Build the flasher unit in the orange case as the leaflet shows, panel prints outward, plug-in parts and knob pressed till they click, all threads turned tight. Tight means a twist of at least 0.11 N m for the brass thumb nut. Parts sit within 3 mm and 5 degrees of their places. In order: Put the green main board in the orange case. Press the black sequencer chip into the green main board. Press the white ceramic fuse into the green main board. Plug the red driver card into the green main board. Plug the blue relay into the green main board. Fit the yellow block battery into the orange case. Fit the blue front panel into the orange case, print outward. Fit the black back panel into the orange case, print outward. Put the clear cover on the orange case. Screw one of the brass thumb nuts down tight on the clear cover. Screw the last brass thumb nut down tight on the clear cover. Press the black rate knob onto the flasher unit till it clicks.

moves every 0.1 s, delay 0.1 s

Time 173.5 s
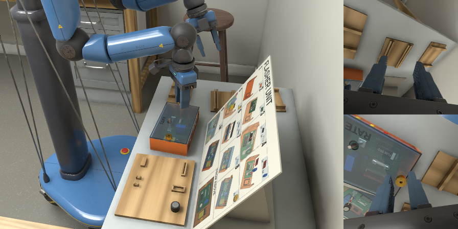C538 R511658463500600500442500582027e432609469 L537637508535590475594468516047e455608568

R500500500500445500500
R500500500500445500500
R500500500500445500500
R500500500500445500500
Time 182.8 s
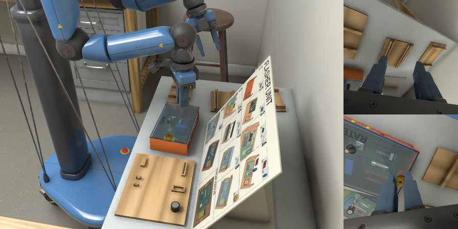C538 R511658463500600499491501600016e432609469 L537637508535590475593468516047e455608568

R500506500501557500500
R500506500500539500500
R500506500500515500500
hold
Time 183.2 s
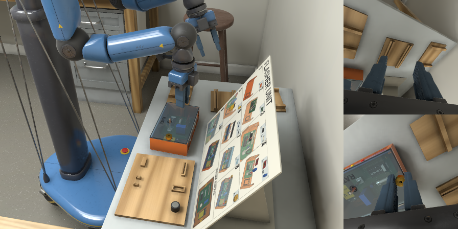C538 R511658463500600500555500584016e432609469 L537637508535590475593468516047e455608568

hold
R500506500500511500500
R500506500500522500500
R500505500500525500500
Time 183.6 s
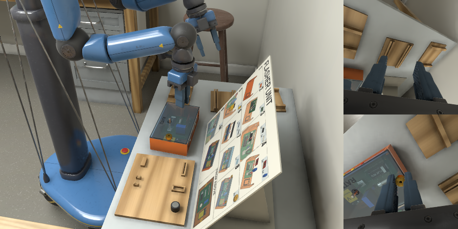C538 R511658463501600500568500573016e432609469 L537637508535590475593468516047e455608568

R500505500501525501500
R500505500501526500500
R500505500500526500500
R500505500500526500500
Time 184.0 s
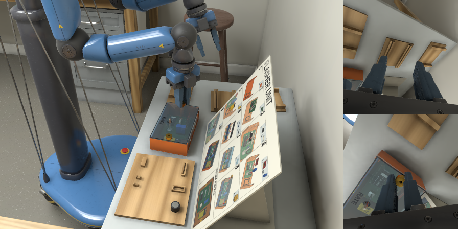C538 R511658463500600500590500543016e432609469 L537637508535590475594468516047e455608568

R500505500500526500500
R500505500500526500500
R500505500500526500500
R500505500501526500500
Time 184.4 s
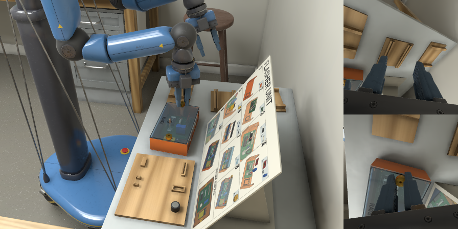C538 R511658463501600500599500511016e432609469 L537637508535590475594468516047e455608568

R500505500501527500500
R500505500500527500500
R500504500500526500504
R500504500500526500500
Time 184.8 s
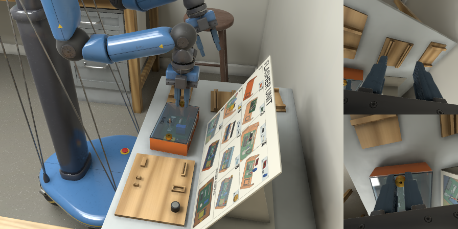C538 R511659463501600500596499472017e432609469 L537637508535590475594468516047e455608568

R500503500500525500500
R500503500500516500500
hold
hold
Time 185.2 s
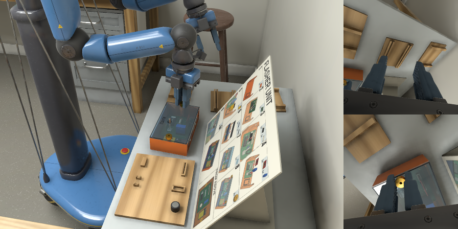C538 R511659463501600500584499446016e432609469 L537637508535590475594468516047e455608568

hold
hold
R499500500
R499498500500500500511
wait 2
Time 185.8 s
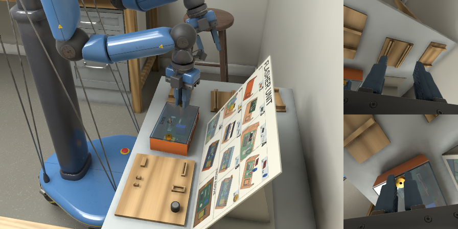C538 R511659463501600500584500446016e431609469 L537637508535590475594468516047e455608568

hold
hold
hold
hold
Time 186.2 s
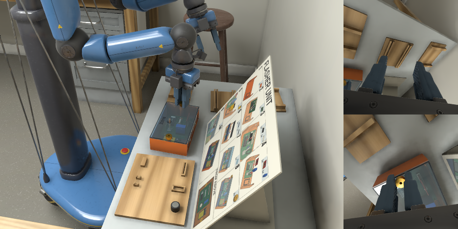C538 R511659463501600500584499446022e431609469 L537637508535590475594468516047e455608568

hold
R499499500
R499497500
R500494499500499500500
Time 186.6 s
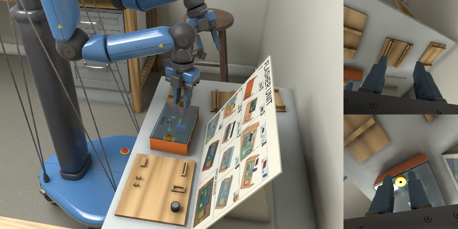C538 R511658463501600500584499446027e431609469 L537637508535590475594468516047e455608568

R500490492500496500500
R499488484500490500506
R498488470500481500500
R497491457500473501500
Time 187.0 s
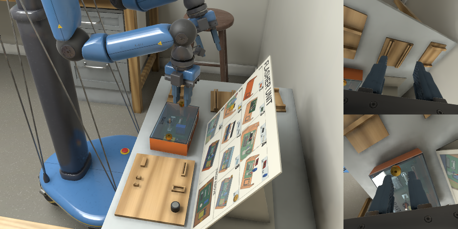C538 R510653453501600500594499466027e432609468 L537637508535590475594468516047e455608568

R496495446500467500500
R495498439499462500500
R495500436499460500500
R496500435499460500500
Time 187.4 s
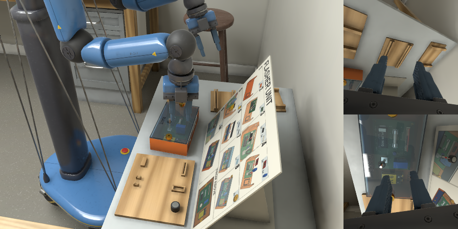C538 R509652430501600501599499515033e437608464 L537637508535590475594468516047e455608568

R495500435499460501500
R495500436499460501500
R496500436499460500500
R496500436499460500500
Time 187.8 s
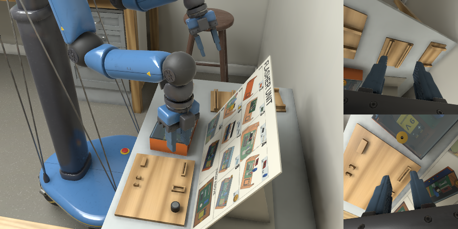C538 R507652401500600501573499569033e446605452 L537637508535590475594468516047e455608568

R496502438499461500500
R496504442499464500500
R497507454499472500500
R498509468499480500500
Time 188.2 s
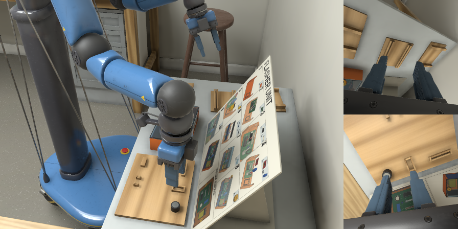C538 R505655375500600501525499597033e453599437 L537637508535590475594468516047e455608568

R499510483499488500500
R500508493
R500504498499499500500
R500501500
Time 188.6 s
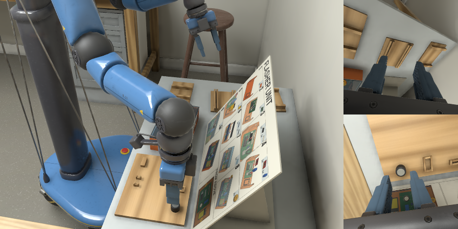C538 R504657372500600500517500598033e454597434 L537637508535590475594468516047e455608568

R500500501500500500500
hold
hold
hold
R500504500
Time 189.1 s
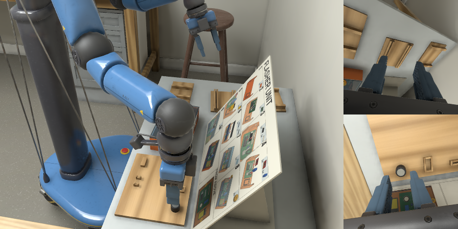C538 R504658372500600500517500598033e454597434 L537637508535590475594468516047e455608568

R501509500
R501516500
R501520500
R501519500
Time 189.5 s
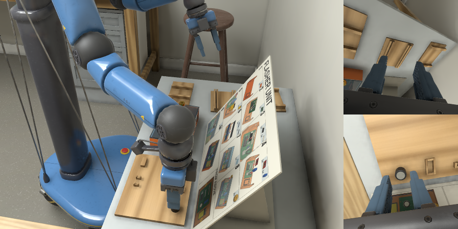C538 R505664372500600500517500598033e455596433 L537637508535590475594468516047e455608568

R500515500
R500510500
R500505500
R500502500
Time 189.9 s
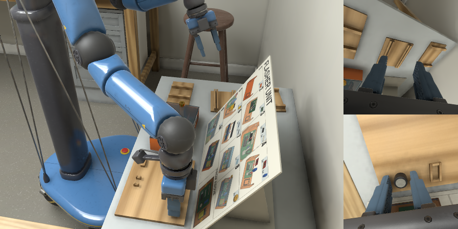C538 R505669372500600500517500598033e455596433 L537637508535590475594468516047e455608568

hold
hold
R500499500500500500467
hold
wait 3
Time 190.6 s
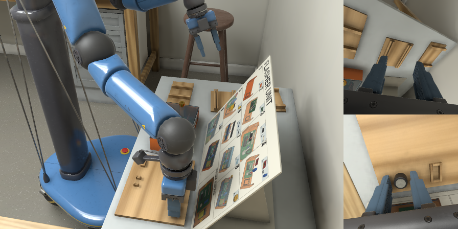C538 R505669372500600500517500598023e455596433 L537637508535590475594468516047e455608568

hold
hold
R500497500
R499493500
R499484500
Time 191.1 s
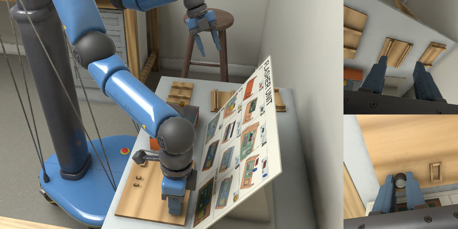C538 R505668372500600500517500598021e455596433 L537637508535590475594468516047e455608568

R500476501
R500470508
R499469516
R498475529
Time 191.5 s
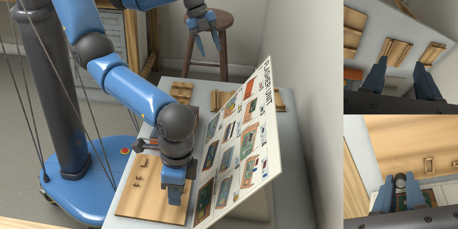C538 R505657374500600500517500598021e453598436 L537637508535590475594468516047e455608568

R498483543
R498492555
R497497562
R496499565
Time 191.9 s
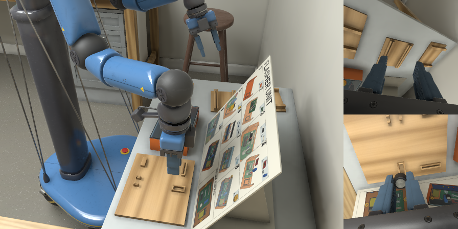C538 R504651397500600499517501598021e445605451 L537637508535590475594468516047e455608568

R496500565
R497500565
R497500564
R497500557
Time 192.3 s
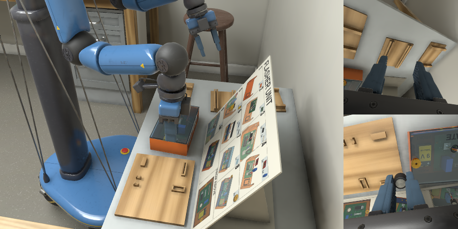C538 R503650422500600499517501598021e434608465 L537637508535590475594468516047e455608568

R497500549
R498500535
R499501522
R500501511
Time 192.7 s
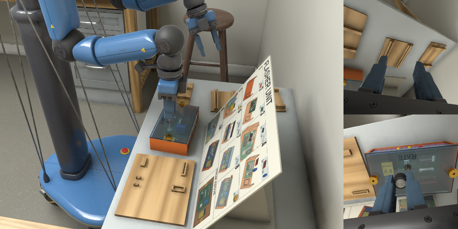C538 R501650441500600499517500598021e428609469 L537637508535590475594468516047e455608568

hold
hold
hold
R500505500
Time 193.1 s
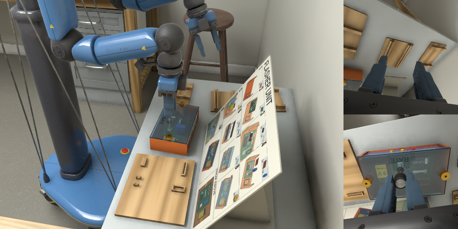C538 R502650442500600500517500598021e428609469 L537637508535590475594468516047e455608568

R499510500
R499511500
R499511500
R500509500
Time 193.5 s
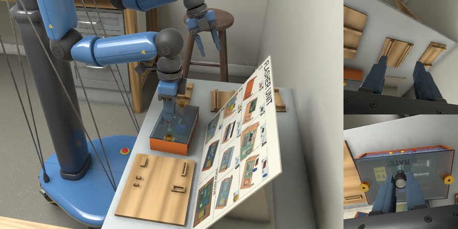C538 R501655442500600500517500598021e427609469 L537637508535590475594468516047e455608568

R500507500
R500506500
R500506500
R500506500
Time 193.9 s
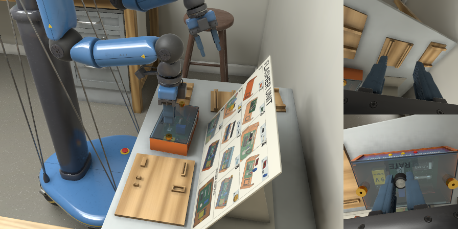C538 R501658442500600500517500598021e427609469 L537637508535590475594468516047e455608568

R500508500
R500510500
R500512500
R500512500 L502501499500500500500
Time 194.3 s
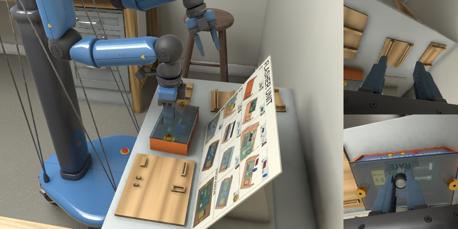C538 R501658442500600500517500598021e427609469 L537637509535590474593468516047e455608568

hold
hold
hold
R500506500500500500500
R500500500500500500511
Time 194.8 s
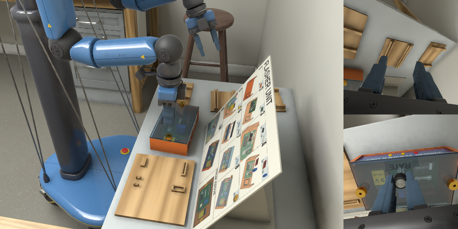C538 R501658442501600500517500598021e427609469 L537637509535590474593468516047e455608568

R500499500
hold
hold
hold
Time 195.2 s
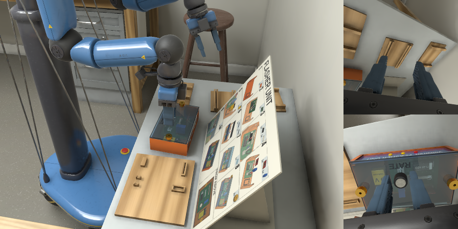C538 R501658442500600500517500598032e426609469 L537637508535590475593468516047e455608568

R500497500
R500493500
R500486499
R499478497500500499500
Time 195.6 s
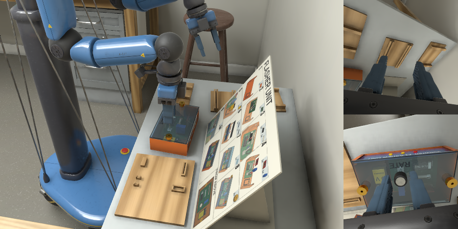C538 R501655442500600500517500598032e427609469 L537637508535590475593468516047e455608568

R495471490500500497500
R490468481499500496528
R484470470499500493500
R480473461498500491500
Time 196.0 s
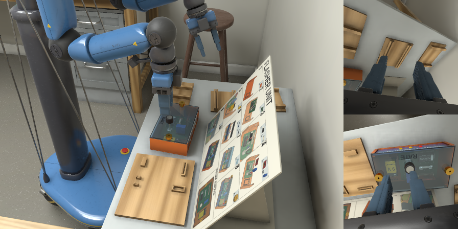C538 R496640432510600499517500598036e425609469 L537637508535590474593468516047e455608568

R479477460498500491500
R481482464498500492500
R486487474498500494500
R492492484499500496500
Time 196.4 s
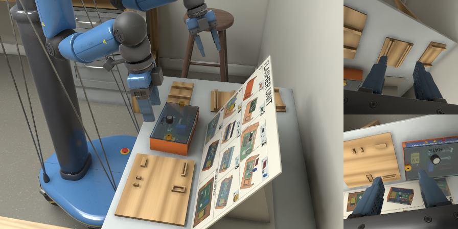C538 R489633419520598497517500598060e424609471 L537637508535590475593468516047e455608568

R497497492
hold
R500500500
hold
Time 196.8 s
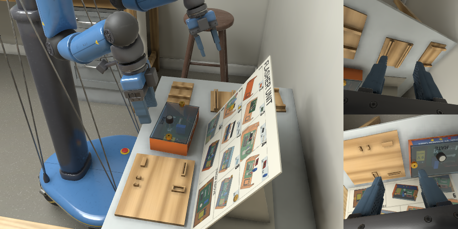C538 R488632417522598496517500599060e425609470 L537637508535590475593468516047e455608568

hold
hold
hold
hold
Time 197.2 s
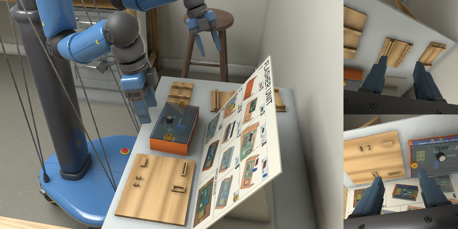C538 R488632417522598496517500598060e424609470 L537637508535590475593468516047e455608568

hold
hold
hold
hold
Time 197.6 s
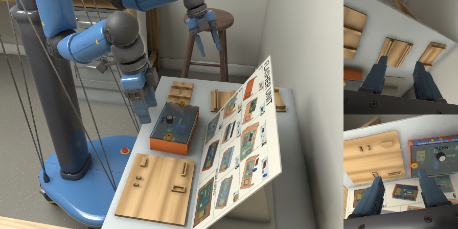C538 R488632417522598496517500598060e424609470 L537637508535590475593468516047e455608568

done
